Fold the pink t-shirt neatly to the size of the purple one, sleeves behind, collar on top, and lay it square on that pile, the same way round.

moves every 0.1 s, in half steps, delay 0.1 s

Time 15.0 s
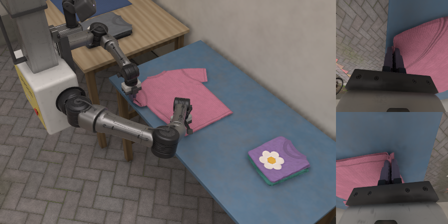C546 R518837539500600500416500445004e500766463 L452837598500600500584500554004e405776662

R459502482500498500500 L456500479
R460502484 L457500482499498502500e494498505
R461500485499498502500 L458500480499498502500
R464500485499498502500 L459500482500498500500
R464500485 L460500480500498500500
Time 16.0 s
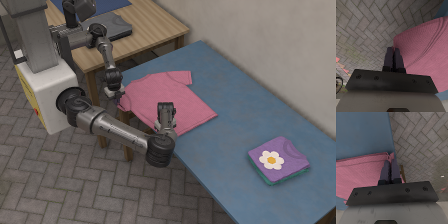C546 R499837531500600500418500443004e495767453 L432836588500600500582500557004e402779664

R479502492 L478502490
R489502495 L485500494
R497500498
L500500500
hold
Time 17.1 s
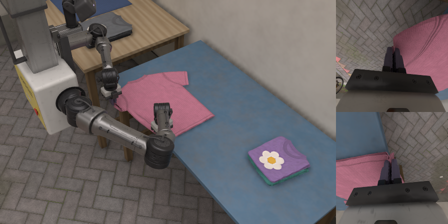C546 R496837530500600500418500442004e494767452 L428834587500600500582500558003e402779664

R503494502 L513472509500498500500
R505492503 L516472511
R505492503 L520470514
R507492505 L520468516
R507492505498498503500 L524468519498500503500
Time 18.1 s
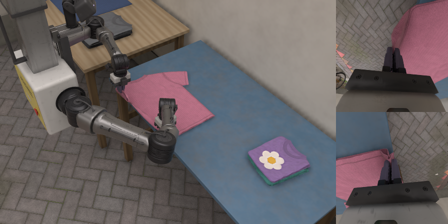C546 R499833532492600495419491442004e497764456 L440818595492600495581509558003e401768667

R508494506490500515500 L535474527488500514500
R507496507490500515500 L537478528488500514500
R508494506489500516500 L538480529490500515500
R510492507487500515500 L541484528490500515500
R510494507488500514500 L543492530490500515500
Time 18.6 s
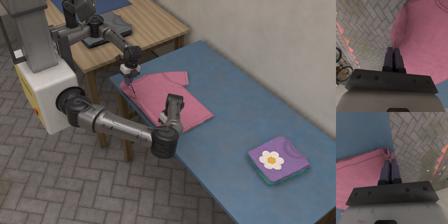C546 R501831534479597485422474444004e499764462 L450812602479597485579526556003e401767667

R509496508490500515500 L542502531489500516500e516506487
R510498507490500515500 L540510530489500516500e517506485
R512498508490500515500 L538516529490500515500
R510500507488500514500 L539520527490500515500
R510502507490500515500 L538522526490500515500
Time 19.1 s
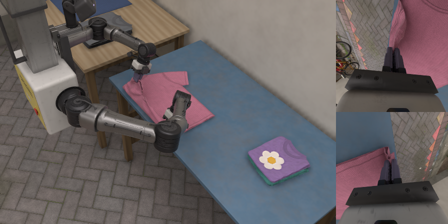C546 R504830536466591476426458447004e502765469 L460814610466591476574542553003e405768663

R510502507490500515500 L535522524491500513500
R510502507490500515500 L532524524491500513500
R509502508489500512500 L532528524491500513500
R508502506489500512500 L530528523491500513500
R508502506491500513500 L526530518492500512500
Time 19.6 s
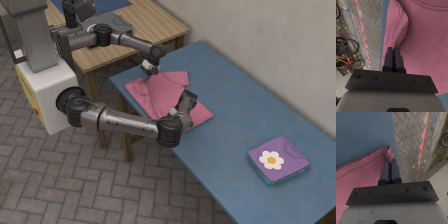C546 R506831538455583468432445452004e504767477 L469820616455583468568556548003e412774656

R507504505492500512500 L523530516492500512500
R507506505492500512500e503502524 L521530515492500512500
R507506505492500512500 L520528514492500512500
R507504505493500510500 L516528511493500510500
R505504503493500507500 L513526509494500508500
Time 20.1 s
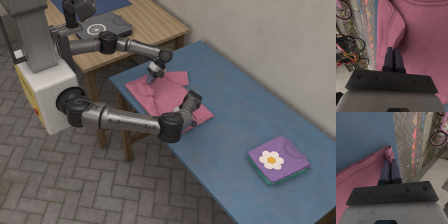C546 R508832539446575462439434456004e505768484 L475828620446575462561566544003e419779646

R503506502493500507500 L510526507495500507500
R502506501495500507500 L507524505495500507500
R500504500498500503500 L503514502
R500500500499500502500 L500506500499500502500
R500500500
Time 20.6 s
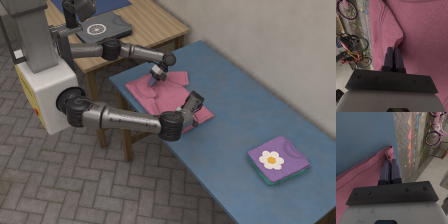C546 R509833539443571459442430459004e505770488 L477833621443571459558571541003e424782637

hold
hold
hold
R505500503
R510502507
R512502511
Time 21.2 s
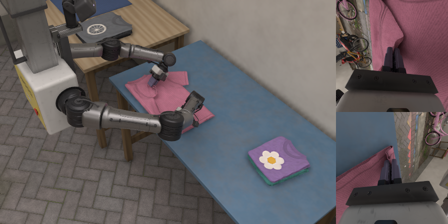C546 R509833540442571459442429459004e505770488 L477833621443571459558571541003e424783637

R513502509
R508502506
hold
hold
hold
R500500500500500500532 L500500500500500500532
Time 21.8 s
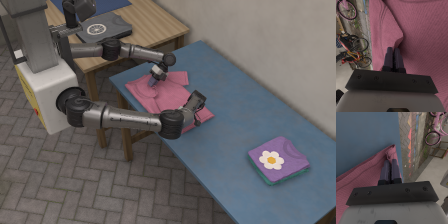C546 R511833541442571459442429459004e505771491 L477833621443571459558571541003e424783637

hold
hold
hold
hold
hold
hold
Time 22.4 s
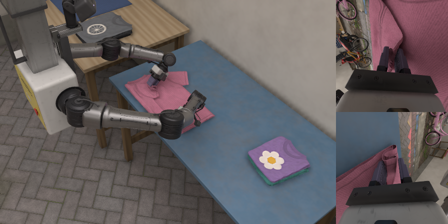C546 R511833541442571459442429459036e505771491 L477833621443571459558571541022e424783637

hold
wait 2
R502498501 L502498501
R507496505 L507496505
R510494507 L510496507
R512494508 L510496507
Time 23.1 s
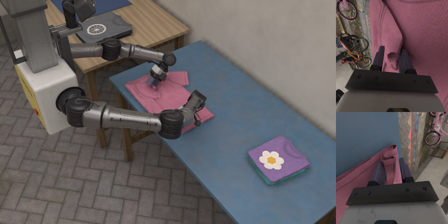C546 R512833541442571459442429459036e505771492 L477833622443571459558571541035e424782636

R508496506 L507498505
L503498502
hold
hold
hold
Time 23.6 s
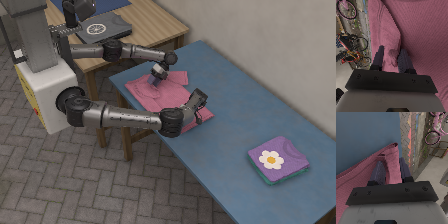C546 R513832543442571459442429459036e506771493 L479832623443571459558571541035e426782632

hold
R507498505503500495500 L507500505505500493500
R513496509507500490500 L512498508509500487500
R518492513508500488500 L515492513511500484500
R519490515508500488500 L515490513513500482500
R520488516509500487500 L517488514513500482500
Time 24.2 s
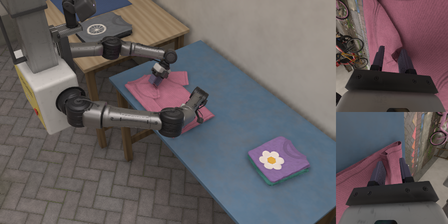C546 R516831544447576462438435456036e506770493 L481831624449578464564562545035e425780636

R522486518511500488500 L518486513513500482500e494474523
R525482517514500483500e502478494 L521482515515500481500
R528478519516500477500e503472492 L523478516516500480500
R531474522518500474500 L526474518516500477500
R533470523518500474500 L527470521517500475500
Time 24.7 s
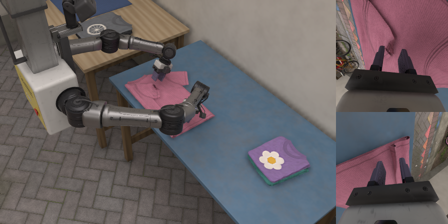C546 R522827549460587471429451450036e506765492 L487827628464590475573544552035e423774642

R533466526520500475500 L527466521517500475500
R535462527520500475500 L525464520516500477500
R537460528517500475500 L525460517515500479500
R538458529516500477500 L522458520514500480500
R543456532515500479500 L520456524513500482500e494462513
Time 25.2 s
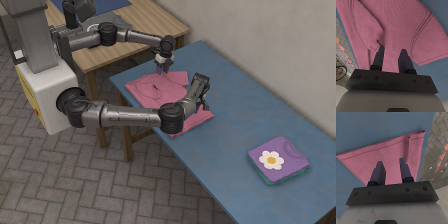C546 R532817556481597486421477444036e506760489 L493817633484598488580520557035e420766647

R545454534515500479500 L517454524514500483500
R548450536516500480500 L517448524515500481500
R546452532515500481500 L516452523513500482500
R530468521509500487500 L510468514
R510486510 L503488507502500497500
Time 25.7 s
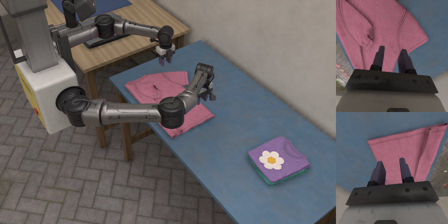C546 R543805564499600499418499442036e506754492 L498805639499600499582501558035e418757651

hold
hold
hold
L500500500
R500506500e500502500 L500504500e498500499
R500516500e500514500 L500516500e498514499
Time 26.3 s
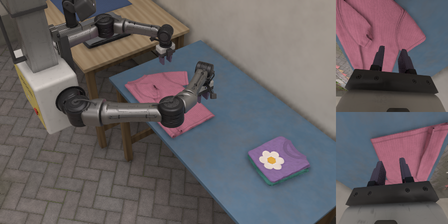C546 R544805564500600500418500442036e506754492 L498805639500600500582500558035e417756651

R498532499e500530500 L500532500e500532500
R498546499e500540500 L498546499e500542500
R500556500e500548500 L498554499e500548500
R500552500e500548500 L500550500e497550501
R500542500e500544500 L500542500e500544500
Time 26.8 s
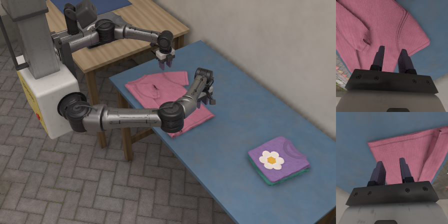C546 R544815564500600500418500442036e506761492 L498815639500600500582500558035e417764651

R500542500e500544500 L500544500e500544500
R500546500e500546500 L500546500e500546500
R500542500e500546500 L500542500e500546500
R500530500e500538500 L500530500e500536500
hold
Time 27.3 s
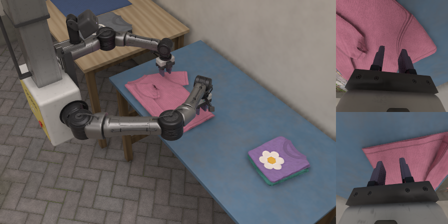C546 R544826564500600500418500442036e506773492 L498826639500600500582500558035e417776651

hold
hold
hold
hold
R520510514500500500496
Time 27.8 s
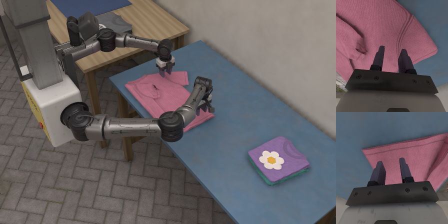C546 R544827564500600500418500442036e506776492 L498827639500600500582500558035e417778651

R541518528
R549522534
R543522530
R532524520
R524524514500498500500
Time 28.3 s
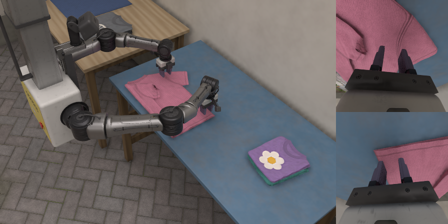C546 R553832571500600500418500442032e506779503 L498827640500600500582500558035e417778651

R516526511
R510528510
R508526506
R505524503
R502518501
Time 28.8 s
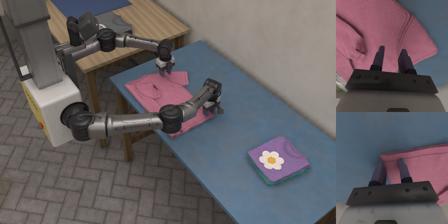C546 R557838573499600500419499441032e505783510 L498827639500600500582500558035e417778651

R500510500
R500506500
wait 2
R500506500500500500490
R500506500500500500490
R500506500501500498490
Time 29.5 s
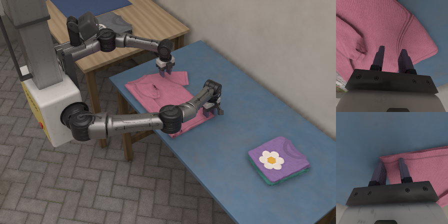C546 R557840573499600500419499441032e505784511 L498827639500600500582500558035e417778651

hold
R498506499500500500490
R498506499500500500490
R498506499500500500490
hold
hold
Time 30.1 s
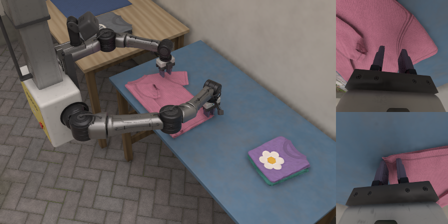C546 R557840573500600500419500441019e505784511 L498827639500600500582500558035e417778651

R500506500500500500493
R500506500500500500494
hold
hold
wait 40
R498504499505502493500
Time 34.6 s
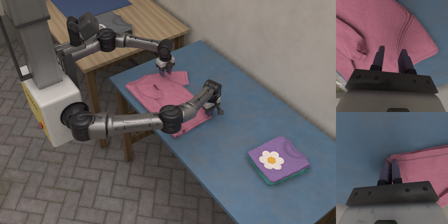C546 R557840573500600500419500441006e505784511 L498827639500600500582500558035e417778651

R497500498508502488500
R496498495513500485500e507488454
R495494497514500483500
R495490497515500481500
R495490497515500481500
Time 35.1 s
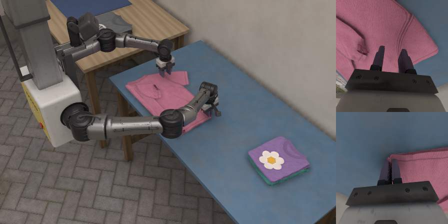C546 R556839573512599508419514442005e506783502 L498827639500600500582500558035e417779651

R497490498513500482500
R497492498510500485500
hold
R500498500504500498500
hold
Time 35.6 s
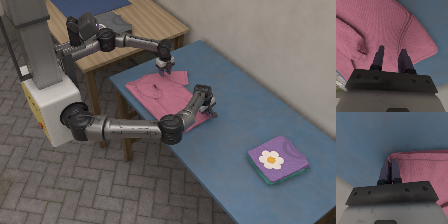C546 R556837572523596517422529444005e506782493 L498827639500600500582500558035e417779651

R500500500500500500500
hold
R501502503 L498500503 B500500499
R499500509500498500500 L495500507500498500500 B500500497
R497500515 L492500512 B500500494
R495500521500496500500 L488500514500496500500 B500500492
R495500525500496500500 L486500517500496500500 B500500490
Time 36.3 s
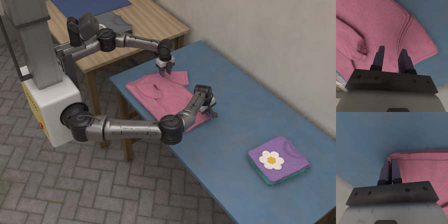C546 R556837572523596517422529444005e506782493 L498827640500600500582500558035e417779652

R493500531500494500500 L484500520500494500500 B500500488
R494500537500494500500 L478500524500494500500 B500500485
R492500543500494500500 L476500527500494500500 B500500483
R490500546500494500500 L473500532500494500500 B500500482
R487500550500492500500e499498543 L472502534500492500500 B500500480
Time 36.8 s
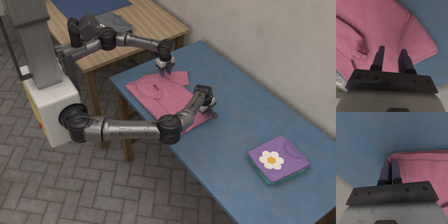C546 R556837572523596517422529444005e504783494 L498827639500600500581500558035e418779655

R488500552500492500500e498498545 L469502537500492500500 B500500479
R487500557500490500500e499496548 L468500539500490500500e468490532 B500500477
R488500560500490500500 L467500540500490500500e464492534 B500500477
R488498562500490500500 L464498541500490500500 B500500476
R487500561501492498500 L464500541500492500500 B500500476
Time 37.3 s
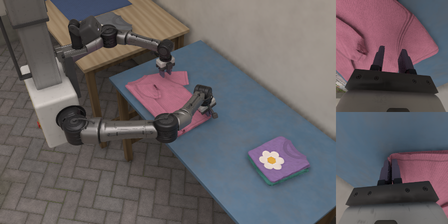C546 R556837572523596517422529444005e500782496 L498827639500600500581500558035e419778660

R487502561501490498500 L464500541500492500500 B500500475
R487502561500490500500 L464500541500490500500 B500500475
R487500561500490500500 L466500542500490500500 B500500475
R487500561500492500500 L466500542500490500500 B500500476
R489500558500492500500 L467500540500490500500 B500500477
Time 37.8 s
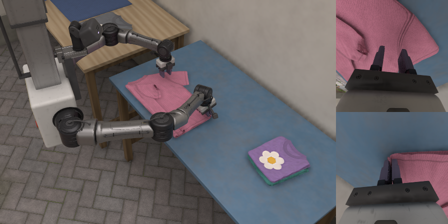C546 R556837571523596517422529444005e495784499 L498827639500600500582500558035e421778665

R488500555500492500500 L469500537500492500500e466492528 B500500478
R489498551500492500500 L472500534500492500500 B500500479
R491500548500492500500 L473500532499492502500 B500500480
R491500545500492500500 L474500531499494502500 B500500482
R491500540498494499500 L478500528500494500500 B500500484
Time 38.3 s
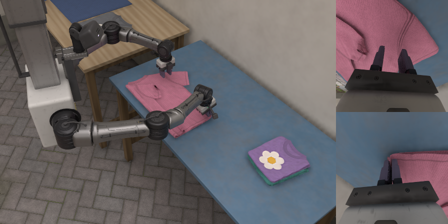C546 R556837571523596517422529445005e490786503 L499827638500600500582500558035e423777668

R492500536498494499500 L481500524500494500500 B500500486
R494500530 L484500520 B500500488
R497500522501498498500 L487500515500496500500 B500500490
R497500518501498498500 L490500510 B500500493
R498500510500498500500 L494500505 B500500495
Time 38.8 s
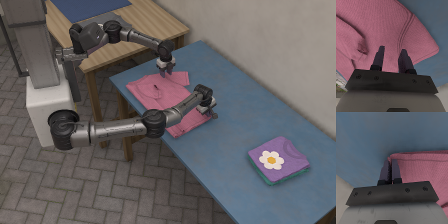C546 R556837570524596517422529445005e487786505 L499827638500600500582500557035e424778670

R498500506 L497500505
hold
hold
hold
hold
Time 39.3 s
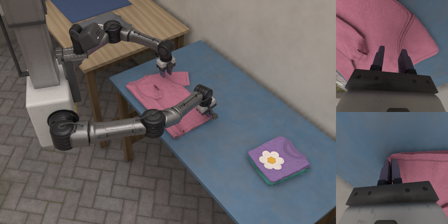C546 R556837570524596517422529445005e486787506 L499827638500600500582500557035e424778671

L529502518
L558506535
L572508543
L568510540
L560510537501498498500
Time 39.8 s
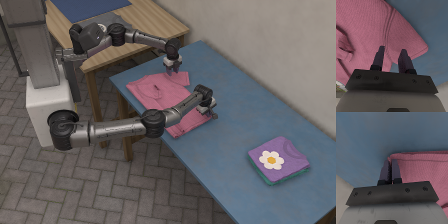C546 R556837570524596516422529445005e486787506 L510828645500600500582501557035e430779666

L552514534
L546516529
L542516524
L535516520
L527520517
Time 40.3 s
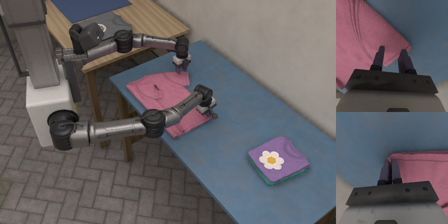C546 R556837570524596516422529445005e486787506 L522832652500600500582500558035e440782654

L520524514
L514526512
L510526507
L507524505500498500500
L505516503
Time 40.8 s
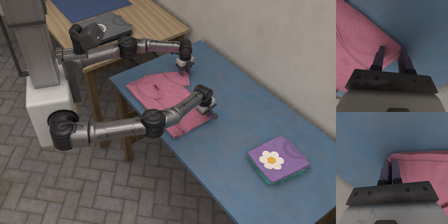C546 R556837570524596516422529445005e486787506 L526838655500600500582500558035e445786646

L503510502
hold
L500506500
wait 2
L498506499500500500490
L498506499500500500490
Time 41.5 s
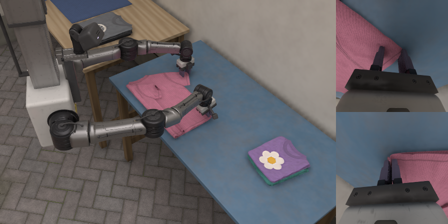C546 R556837570524596517422529445005e486787506 L527840656500600500581500558035e446788644

L498506499500500500490
hold
hold
L498506499502500501490
L498506499502500501490
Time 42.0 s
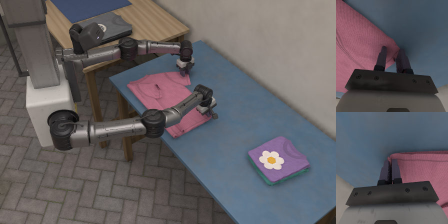C546 R556837570524596517422529445005e486787506 L527840656500600500581500558021e446788645

L498506499500500500490
L497506501500500500492
L497506501499500502495
hold
hold
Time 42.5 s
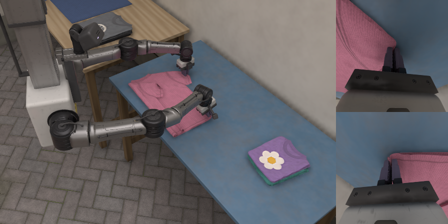C546 R556837570524596517422529445005e486787506 L527840656500600500581500558004e446788644

hold
hold
L498506499500500500490
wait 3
L497504501
R498498499 L496496499502500497500
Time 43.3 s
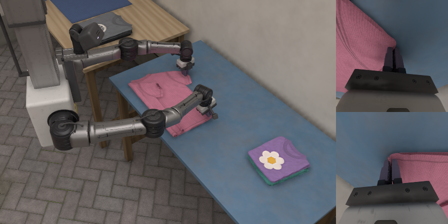C546 R556837570524596517422529445005e486787506 L527840656500600500581500558003e446788644

R497494498 L495486497503500495500e479484530
R494490498 L491476496505500493500e477478537
R495490497 L489470495506500492500e473474542
R495490497 L488470492507500490500
R493494495 L485472490507500490500
